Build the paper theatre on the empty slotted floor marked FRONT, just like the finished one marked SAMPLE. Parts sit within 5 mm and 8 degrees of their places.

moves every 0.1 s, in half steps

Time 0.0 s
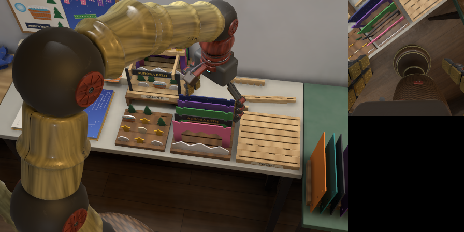C553 R510704414500600500571500429132e454587339

R500496496
B503501500
B511505500
B521510500
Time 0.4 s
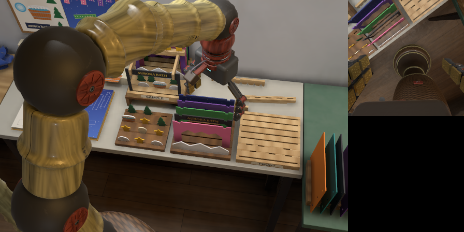C553 R511703416500600501571500429132e455587341

R502500504 B529513499
B531514499
B528513500
B519509500
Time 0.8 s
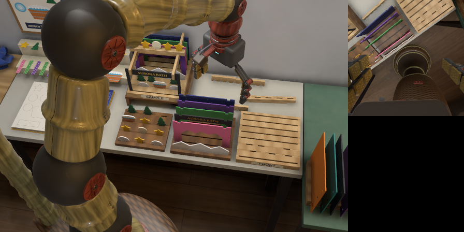C553 R516705430500600500571500429132e459587353

hold
hold
hold
hold
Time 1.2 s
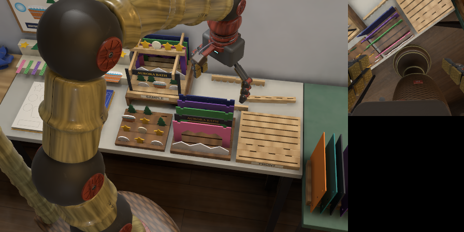C553 R516703428500600501571500429132e459587353

hold
hold
hold
hold
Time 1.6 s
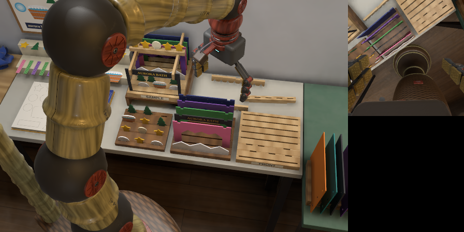C553 R516704430500600500571500429132e460587354

R499496494
hold
R500496498500500500460
R500482500500502500460
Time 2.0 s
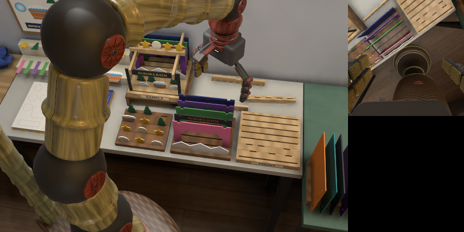C553 R516704430500600500571500429132e460587354

R498462502500504500460
R491452509500510500500
R484458520500520500500
R478482536500530500460
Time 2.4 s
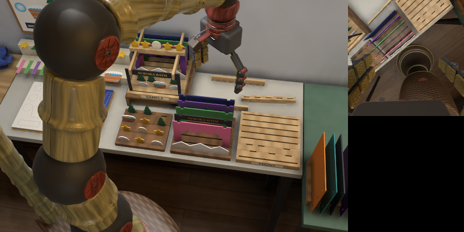C553 R514697432500600500565500424123e458586353

R475506545500536500460
R472526549500538500460
R470536547502540500460
R471544545502540500460
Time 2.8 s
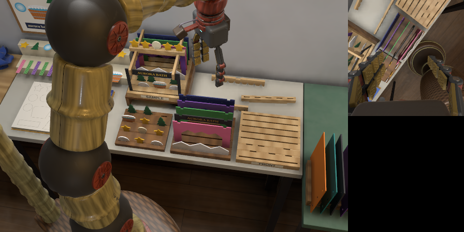C553 R508702443501600500540499408082e460588360

R471550545502540500460
R471558545502540500460
R470562547502540500460
R470568547502540500460
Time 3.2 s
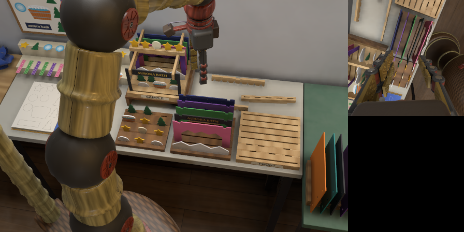C553 R503714453501600499513499401046e463592370

R470576547502540500463
R473588543502538500500
R473598539502536500500
R480596530502528500500
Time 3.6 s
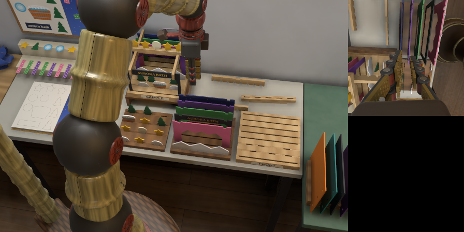C553 R497732463500600499487499401013e465599383

R488584519504518500500
R495560506504508500500
R498536500
R500516496
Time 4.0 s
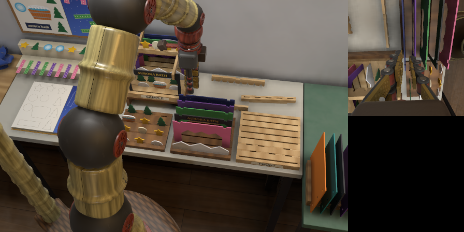C553 R496744465500600500481500402013e467604391

hold
hold
R500496498
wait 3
R500494496
R500492496
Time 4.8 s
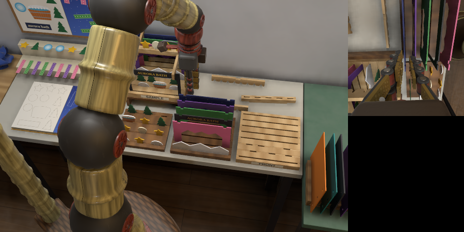C553 R496745465500600500481500402013e467605391

hold
hold
hold
R498510498500502500500
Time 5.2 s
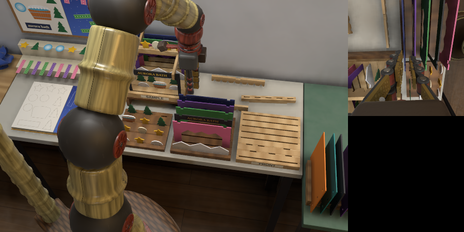C553 R496744465500600500481500402013e467605391

R498522500
R498530502502502498500
R498526504
R498522500
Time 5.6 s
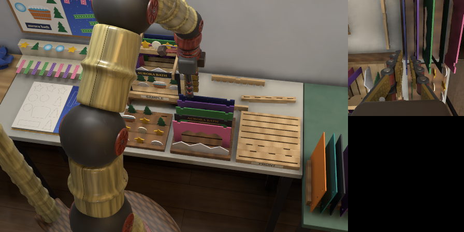C553 R496749466501600501480501402013e468607394

R498516498
R500514496
R500516496
R500516496
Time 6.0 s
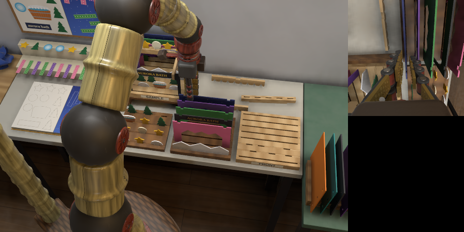C553 R496754466501600501480501402013e469609396

R500514498500500500487
R500508498
hold
hold
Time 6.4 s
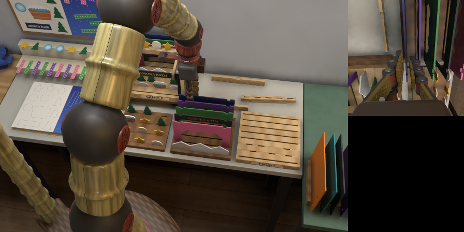C553 R496756466501600501480501402007e469610397

hold
hold
R500498498
hold
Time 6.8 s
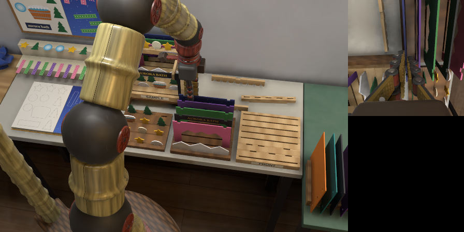C553 R496756466501600501480501402002e469610397

hold
hold
R500486496
R500472496
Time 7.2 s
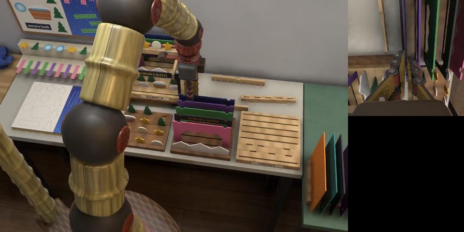C553 R496755466501600501480501402002e469610397

R502450496
R508436497
R530420497
R555414494
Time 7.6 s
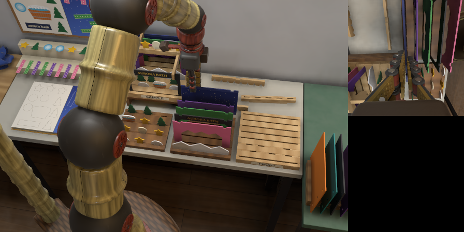C553 R499742465501600501480501402002e468605391

R583424493
R602446491498500498500
R614470491
R616482491498500496500
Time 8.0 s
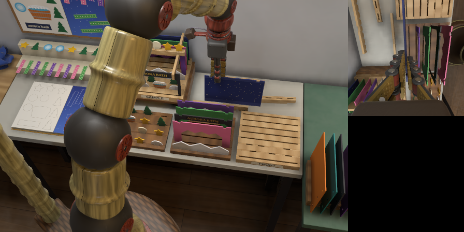C553 R520733464501600501480501402002e474604388

R616496489499500494500
R616508489499500494500
R608530488
R596548491498498496500
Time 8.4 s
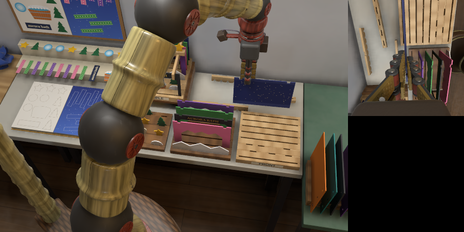C553 R542736462503600499480500402002e485609391

R565562493
R537562496
R513548495
R502528496
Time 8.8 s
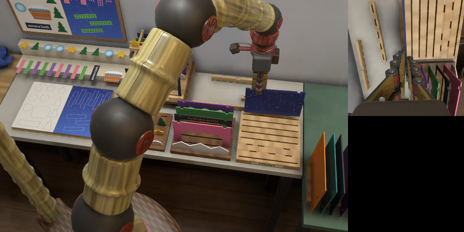C553 R550748462504600499481499402002e493616395

R498510496
R498502498
hold
hold
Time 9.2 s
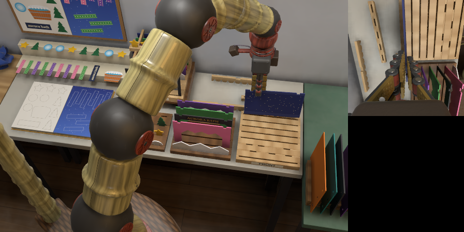C553 R549749462504600499481500402002e493617396

hold
R502500502
R504504504
R504508504
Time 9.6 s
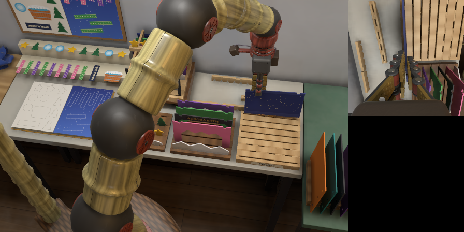C553 R550750463504600499481500402002e494618396

R500508500
R498508498
R498506496
R496504496
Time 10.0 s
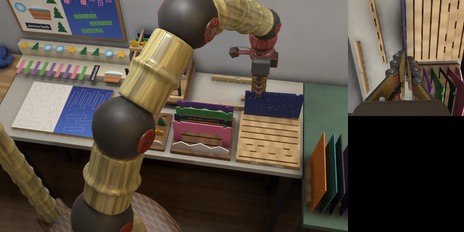C553 R550752463504600499481500402002e494619397

R496500498
R496498496502502500500
R498498496502502502500
R503500494502502504500
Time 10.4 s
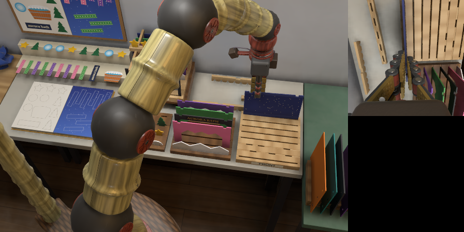C553 R549752463504600500480500402002e494619397

R505500494502500504500
R505504494502500504500
R504504496502500504500
R504508496
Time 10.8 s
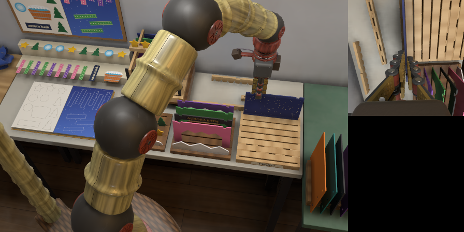C553 R550754462501600500480501402002e496620397

R502508496
hold
R500500498
hold
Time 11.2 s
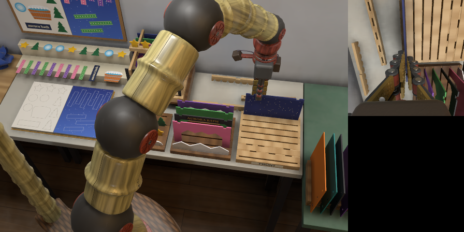C553 R550755462501600500480501402002e497621398

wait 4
R498498496
hold
hold
R498500496500500500510
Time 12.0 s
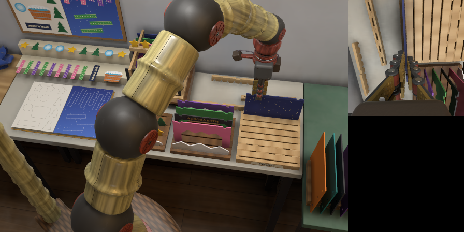C553 R551755462501600501480501402002e497621397

R498500496500500500507
hold
hold
hold
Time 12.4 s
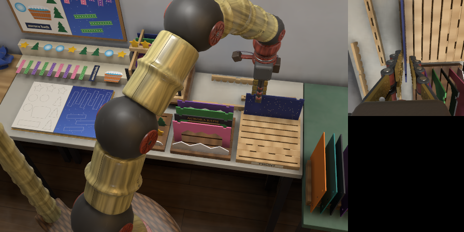C553 R550756462501600500480501402016e497621398

hold
R500484498
R500464498
R494438497
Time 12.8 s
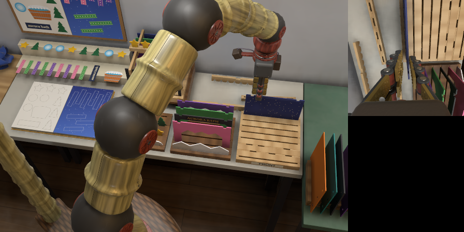C553 R550752462501600501480501402013e496620397

R481414494
R457406489
R430416482
R408438479
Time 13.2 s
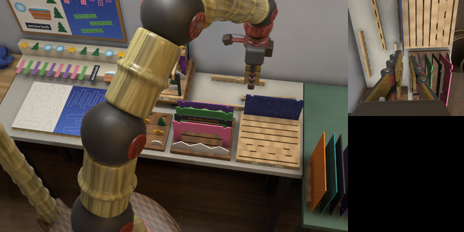C553 R543737461501600501480501402013e487610390

R396460478
R390476477
R388488475
R388496475500500502500
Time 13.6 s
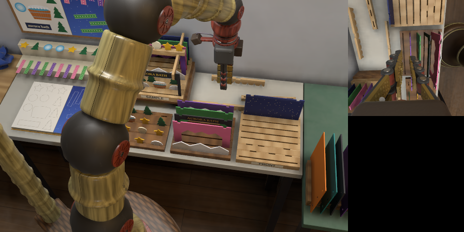C553 R518731457502600501480501402013e475601383

R388506473
R394524476
R402544477
R423558483
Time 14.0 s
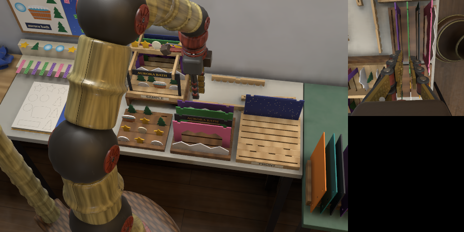C553 R498738453502600501480501402013e466598380

R451562488
R475554491
R491538493
R496516496
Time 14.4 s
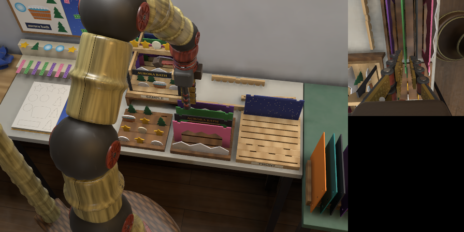C553 R493748452501600501480501402013e465602384

R498504496
hold
hold
hold
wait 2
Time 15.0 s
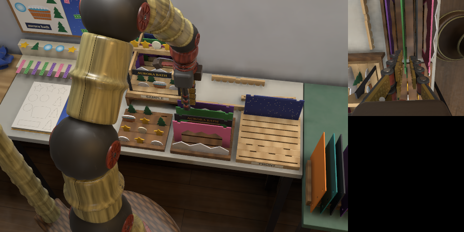C553 R493748452501600501480501402013e465602384

R500496498
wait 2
R500506498
R500516498
R500526496
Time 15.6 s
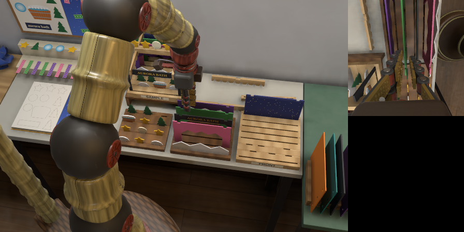C553 R493750452501600501480501402013e466603386

R500530498
R500524498
R500516498502500500487
R500508496
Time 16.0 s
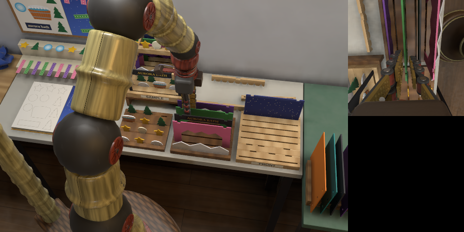C553 R493756452501600501480501402013e467605389

hold
hold
hold
hold
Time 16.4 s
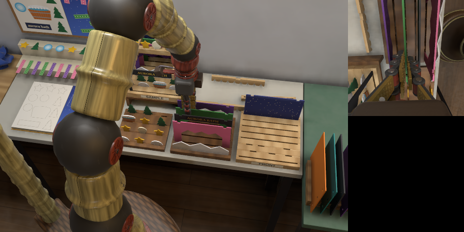C553 R493756452501600501480501402003e467606389

hold
hold
R498486498
R498472498
